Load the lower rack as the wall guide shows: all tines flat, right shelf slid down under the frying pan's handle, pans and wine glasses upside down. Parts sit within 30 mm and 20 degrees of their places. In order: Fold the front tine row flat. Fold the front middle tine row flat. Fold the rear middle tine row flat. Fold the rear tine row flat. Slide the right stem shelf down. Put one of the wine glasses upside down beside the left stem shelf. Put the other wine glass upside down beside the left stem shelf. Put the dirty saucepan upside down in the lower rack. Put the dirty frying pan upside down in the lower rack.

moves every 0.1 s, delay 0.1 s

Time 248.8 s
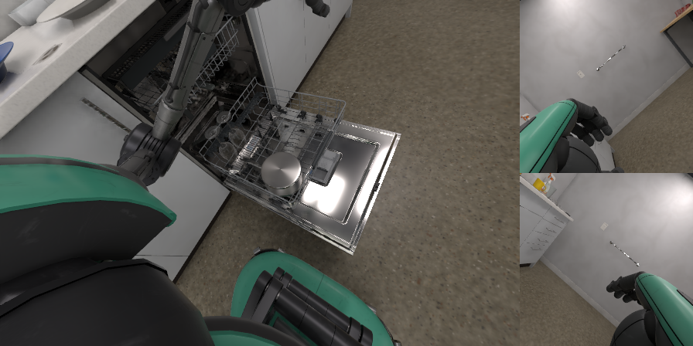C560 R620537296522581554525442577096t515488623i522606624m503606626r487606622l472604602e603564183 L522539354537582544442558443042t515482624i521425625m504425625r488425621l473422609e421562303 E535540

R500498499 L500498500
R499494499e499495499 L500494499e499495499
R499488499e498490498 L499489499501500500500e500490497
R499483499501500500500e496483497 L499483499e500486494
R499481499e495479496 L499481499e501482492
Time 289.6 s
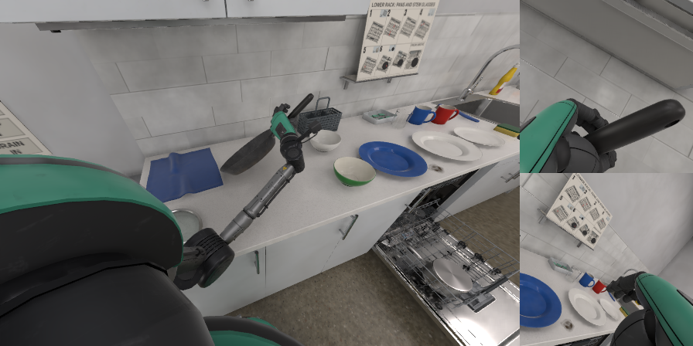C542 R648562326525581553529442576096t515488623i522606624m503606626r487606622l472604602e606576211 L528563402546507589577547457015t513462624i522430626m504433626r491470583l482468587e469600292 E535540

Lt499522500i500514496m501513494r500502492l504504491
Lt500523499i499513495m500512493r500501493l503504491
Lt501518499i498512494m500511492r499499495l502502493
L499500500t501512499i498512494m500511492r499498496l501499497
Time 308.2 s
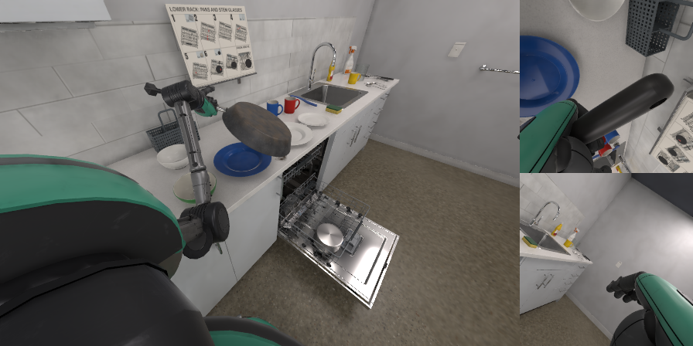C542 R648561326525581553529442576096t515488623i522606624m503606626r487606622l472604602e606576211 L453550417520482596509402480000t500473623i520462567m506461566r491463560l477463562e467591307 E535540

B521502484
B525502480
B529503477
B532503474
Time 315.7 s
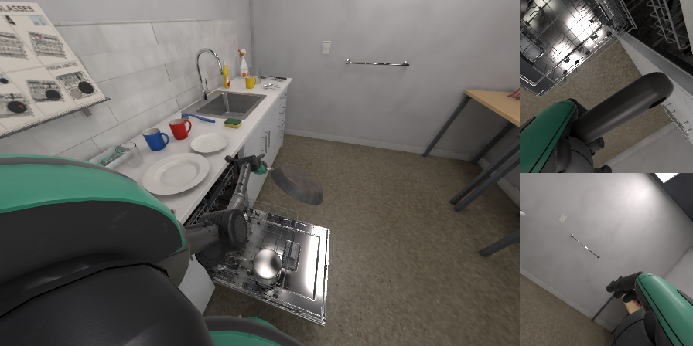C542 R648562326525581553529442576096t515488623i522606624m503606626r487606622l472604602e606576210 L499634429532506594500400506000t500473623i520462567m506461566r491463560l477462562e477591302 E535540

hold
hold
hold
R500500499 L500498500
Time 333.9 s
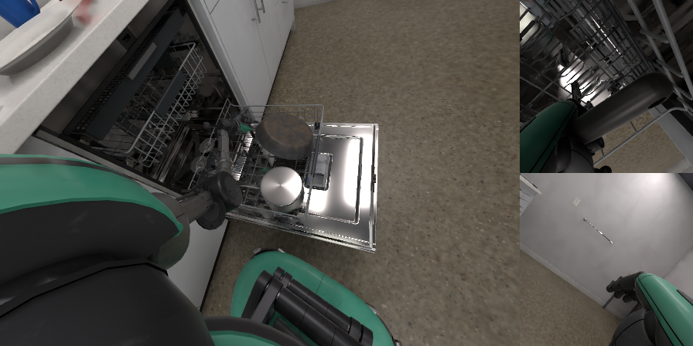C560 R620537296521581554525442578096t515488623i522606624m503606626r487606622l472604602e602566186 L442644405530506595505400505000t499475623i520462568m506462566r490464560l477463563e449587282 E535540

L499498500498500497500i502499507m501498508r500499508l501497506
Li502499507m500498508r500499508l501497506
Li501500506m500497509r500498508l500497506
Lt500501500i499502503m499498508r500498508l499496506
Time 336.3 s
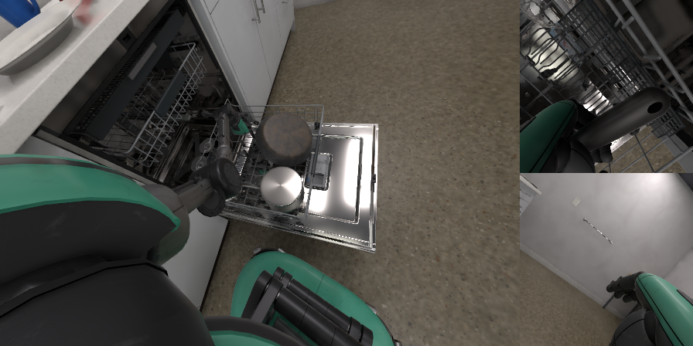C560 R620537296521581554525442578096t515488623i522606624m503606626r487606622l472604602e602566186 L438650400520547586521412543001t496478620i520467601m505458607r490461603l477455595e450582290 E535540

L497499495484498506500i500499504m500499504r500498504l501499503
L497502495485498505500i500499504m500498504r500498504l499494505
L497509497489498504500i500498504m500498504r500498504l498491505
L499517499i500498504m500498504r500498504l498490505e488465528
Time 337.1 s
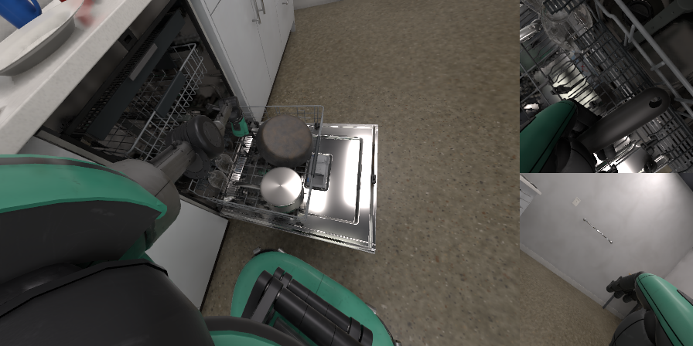C560 R620538296522581554525442577096t515488623i522606624m503606626r487606622l472604602e601567186 L436657397511570571527429565006t496478620i520460613m504454618r489455615l475441605e446566306 E535540

Li500501501l502507497
Li500502501l502506497
Ll502507496
Li500500502l502507496
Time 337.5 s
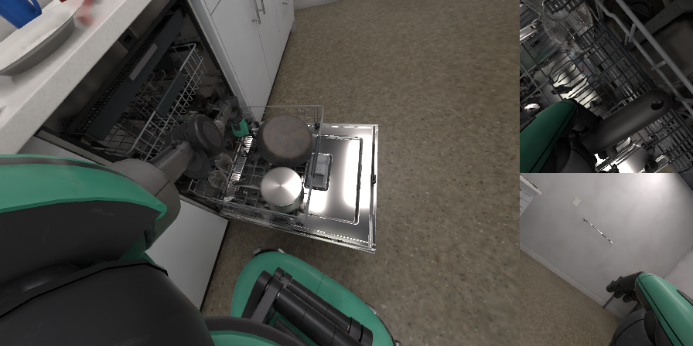C560 R620538296521581554525442578096t515488623i522606624m503606626r487606622l472604602e601567186 L436657397512570571527429565007t496478620i521459616m505453620r489454616l477447602e446565307 E535540

Li500496503l502506497
Li500494504l502504499
Ll502501501
Li500498501l502498502
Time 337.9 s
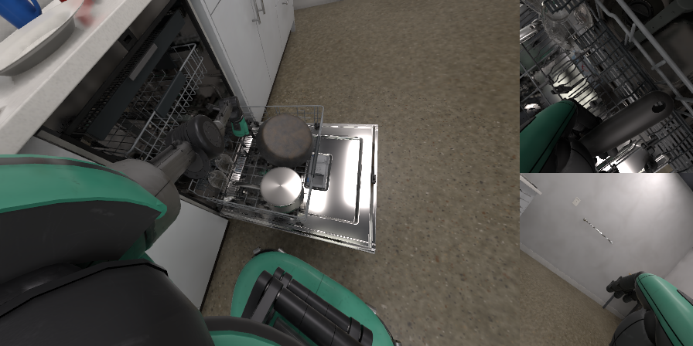C560 R620538296522581554525442578096t515488623i522606624m503606626r487606622l472604602e601567186 L436657397511569571528429565008t496478620i520456619m505453620r488454616l478452601e446566306 E535540

Ll501495502
Ll500495501
Ll499496499
Ll499497499
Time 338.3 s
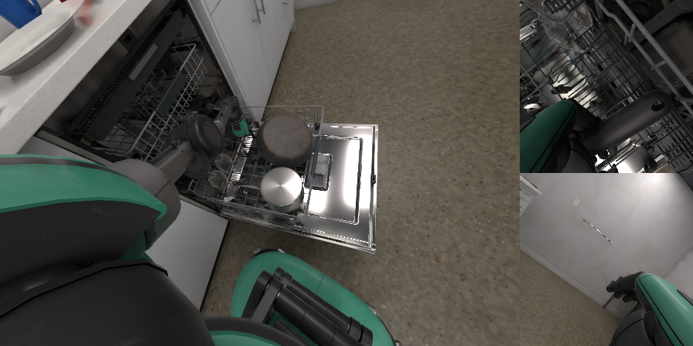C560 R620538296522581554525442578096t515488623i522606624m503606626r487606622l472604602e601567186 L436657398511569571528429565009t496478620i520454620m505453620r488452616l477447603e446566306 E535540

Li500501499l499500498
Li500502498l500504498
Li500503498l501507498
Ll501506500
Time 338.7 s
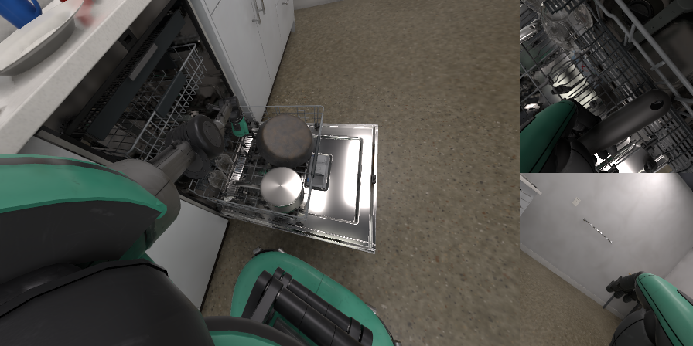C560 R620538296522581554525442578096t515488623i522606624m503606626r487606622l472604602e601567186 L436657397511569571527429565009t497478620i521455619m505453620r488454616l476446602e446565307 E535540

Li500500501l502505500
Li500499501l503505500
Li500498501
Ll502504498
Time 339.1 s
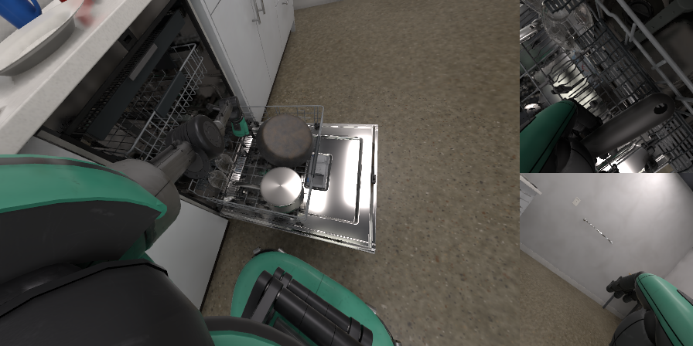C560 R620538296522581554525442578096t515488623i522606624m503606626r487606622l472604602e601567186 L436657397511570571528429565008t497478620i521456620m505453620r488454616l478450603e446566306 E535540

Ll501501498
Ll500497499
Ll499495500
Ll498495499
Ll498498499
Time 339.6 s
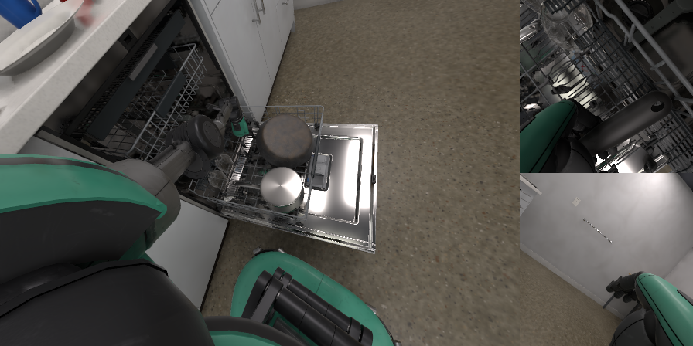C560 R620538296522581554525442578096t515488623i522606624m503606626r487606622l472604602e601567186 L436657398511569571528429565009t497478620i521454620m505453620r488453616l477446603e446566306 E535540

Li500501500l499502499
Li500502500l502506499
Ll502505500
Li500502499l503504500
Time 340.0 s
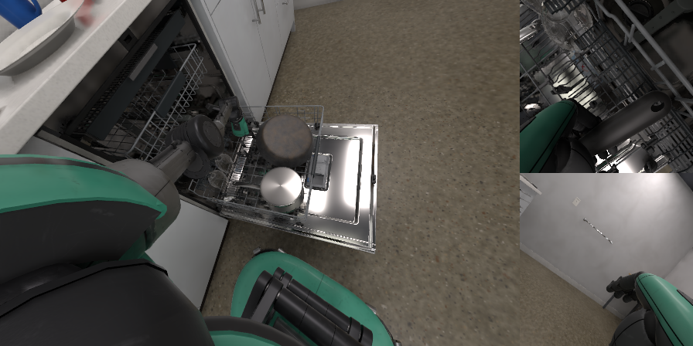C560 R620538296522581554525442578096t515488623i522606624m503606626r487606622l472604602e601567186 L436657397512570571528429565009t497478620i521455620m505453620r488454616l477447602e446565307 E535540

Ll503505500
Lt518496504i501475505m499482505r499483505l495482507
Lt518502504i500466506m499476505r498475506l494472506
Lt514508503i500469504m499475504r499472504l493466502
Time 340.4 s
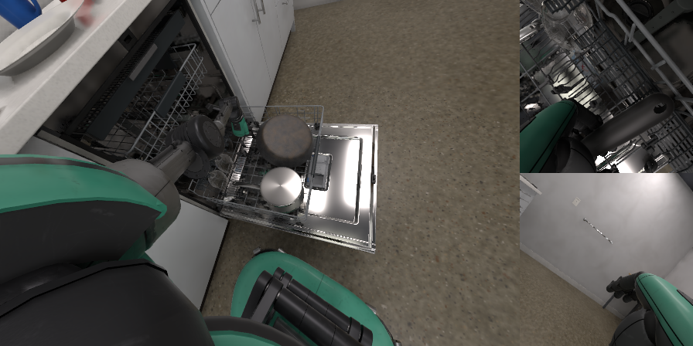C560 R620538296522581554525442578096t515488623i522606624m503606626r487606622l472604602e601567186 L436657398511569571528429565019t506477623i522443624m505443623r488444619l475437608e446566307 E535540

Lt505511501i499483501m500485501r500483501l495475497
Li500494500m500489500r501488500l500492499
Li500498500l502504501
Lt500501500m500496500r500497500l503508502
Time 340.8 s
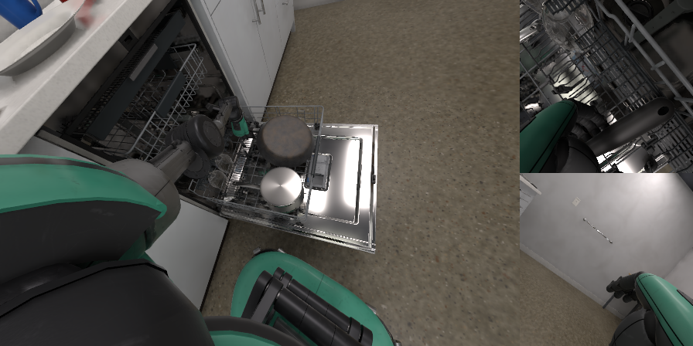C560 R620538296522581554525442577096t515488623i522606624m503606626r487606622l472604602e601567186 L436657398512570571527429565052t515487624i521419626m504421625r488420622l470410608e446565307 E535540

hold
L499499498l501502500
L497496492
L496494484
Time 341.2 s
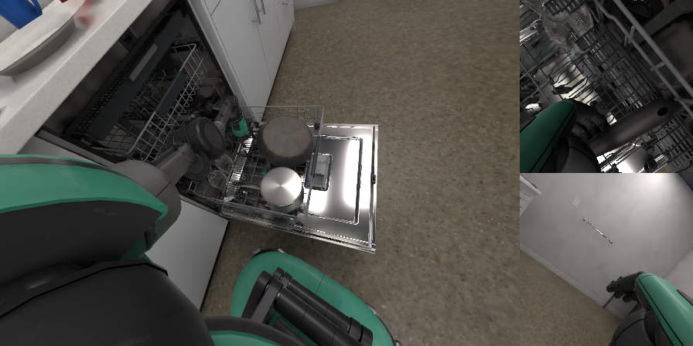C560 R620538296522581554525442577096t515488623i522606624m503606626r487606622l472604602e601567186 L436656397512570571527429565054t515488624i521419626m504419625r487418622l472416609e446567306 E535540

L495492480
L495489478
L498481477
L504468478
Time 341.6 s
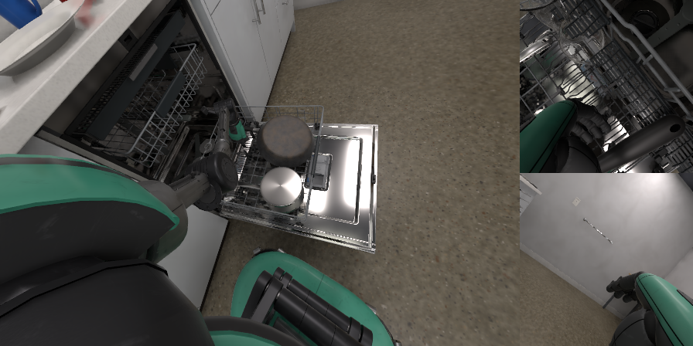C560 R620538296521581554525442578096t515488623i522606624m503606626r487606622l472604602e601567186 L434653389512570571527429565054t515488624i521419626m504419625r487418622l472416609e449581293 E535540

L511458481
L517453483501500500500
L522453485502500499500
L529453488504500499500
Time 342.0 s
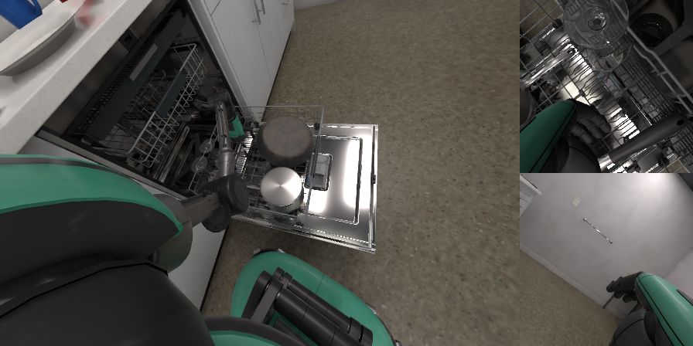C560 R620538296522581554525442577096t515488623i522606624m503606626r487606622l472604602e601567186 L439636381512569571527429564054t515488624i521419626m504419625r487418622l472416609e454588282 E535540

L531457490505500499500
L527465492504500499500
L522473494503500499500e509501495
L519476495503500499500e504501496
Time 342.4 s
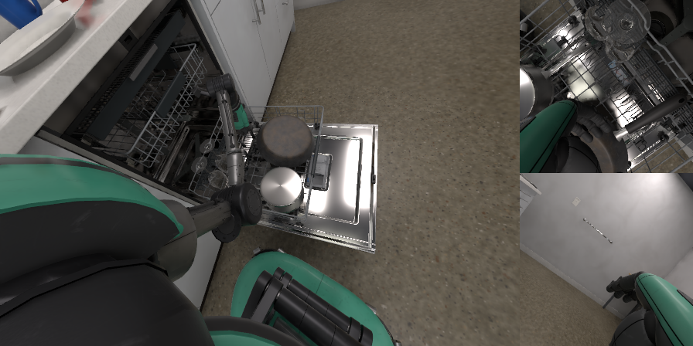C560 R620538296522581554525442577096t515488623i522606624m503606626r487606622l472604602e601567186 L450620377513565575526425560054t515488624i521419626m504419625r487418622l472416609e461589276 E535540

L518476495503500499500e501502497
L518476495503500499500e501501498
L519477495503500499500e501501499
L519476495503500499500e501500499
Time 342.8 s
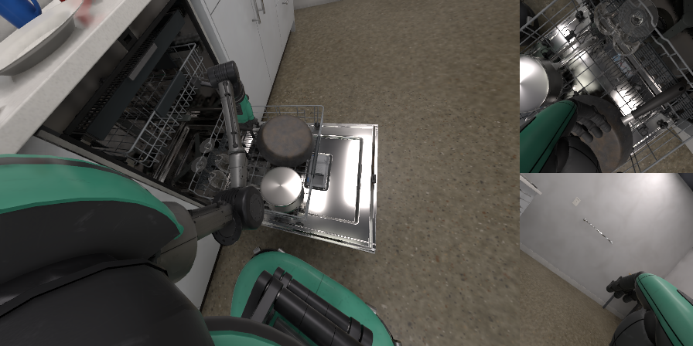C560 R620537296521581554525442578096t515488623i522606624m503606626r487606622l472604602e601567186 L457610375513561578525422557054t515488624i521419626m504419625r487418622l472416609e462590274 E535540

L515480496502500499500e502499500
L508489498
hold
hold
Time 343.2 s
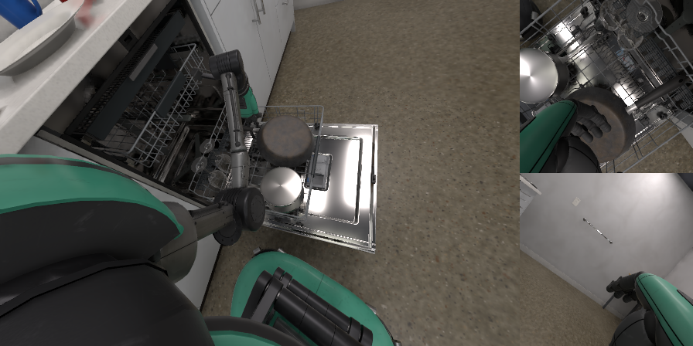C560 R620538296522581554525442577096t515488623i522606624m503606626r487606622l472604602e601567186 L462604374514560579524420556054t515488624i521419626m504419625r487418622l472416609e463590275 E535540

hold
hold
hold
hold
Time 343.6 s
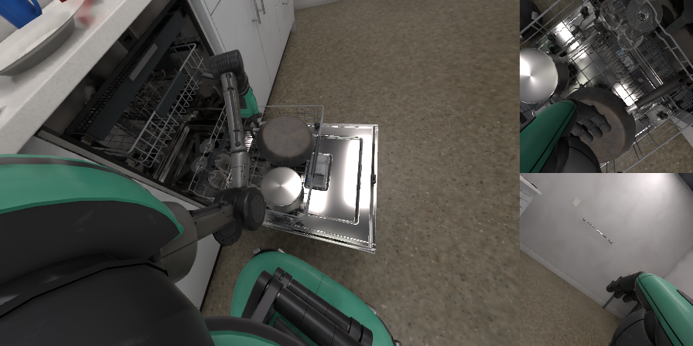C560 R620538296522581554525442577096t515488623i522606624m503606626r487606622l472604602e601567186 L462604374514560579524420555054t515488624i521419626m504419625r487418622l472416609e463590274 E535540

hold
hold
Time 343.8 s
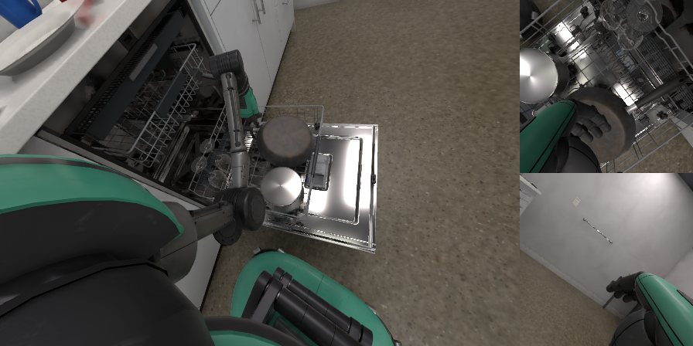C560 R620538296522581554525442577096t515488623i522606624m503606626r487606622l472604602e601567186 L462604374514560579524420555054t515488624i521419626m504419625r487418622l472416609e463590274 E535540

hold
hold
hold
hold
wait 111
done
